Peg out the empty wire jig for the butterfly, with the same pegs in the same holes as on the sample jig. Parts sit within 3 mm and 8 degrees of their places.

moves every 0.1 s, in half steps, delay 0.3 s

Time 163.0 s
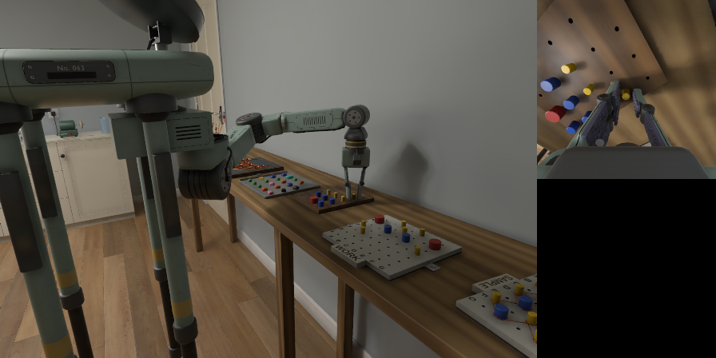C516 R566586498500600500598500482019e483535533

hold
hold
hold
R500486500
R500472500
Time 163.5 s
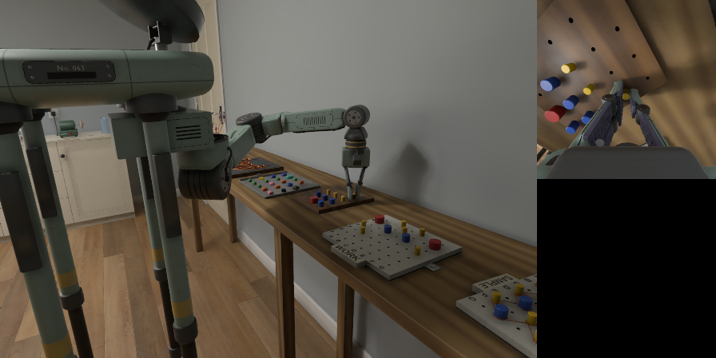C516 R566586498500600500598500482010e483535533

R501462496
R502458487
R500462468
R502470450
R502478428
R503486416
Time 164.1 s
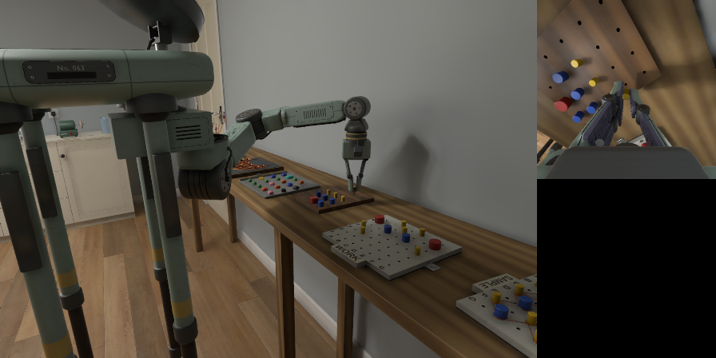C516 R566578497500600500598500482010e484531532

R503490406500502500500
R502494408
R501498405
R503500406
R504500405
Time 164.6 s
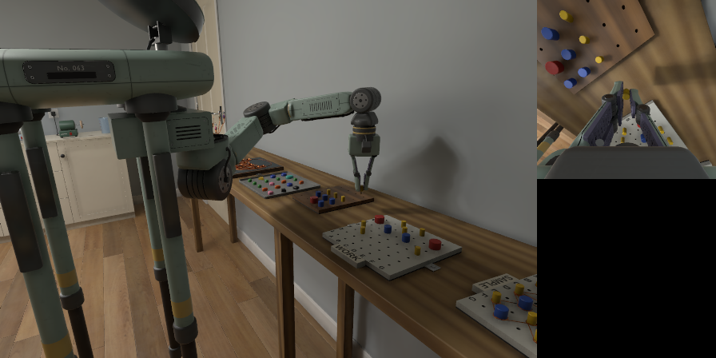C516 R567573477500600500598500482010e493526526

R502500404
R503500406
R503500406
R502502404e559504449
R503504406e562520448
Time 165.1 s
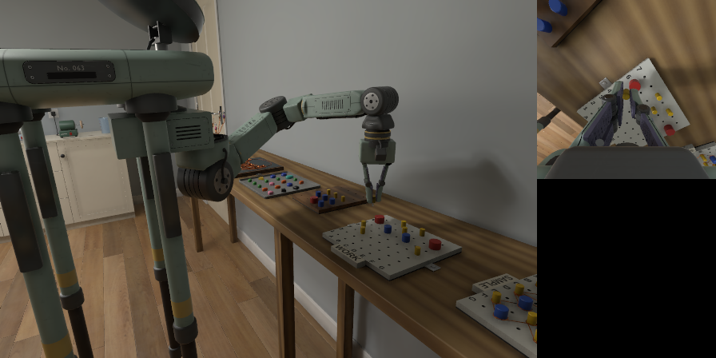C516 R567572453500600500598500482010e507522516

R502506408e557516445
R503510414
R502516425
R500522441
R501530461
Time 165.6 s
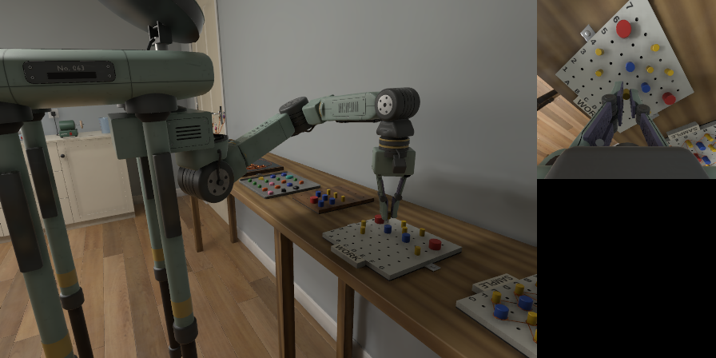C516 R568573427499600500598501482010e523523501

R501532481
R500520493
hold
R500500500
hold
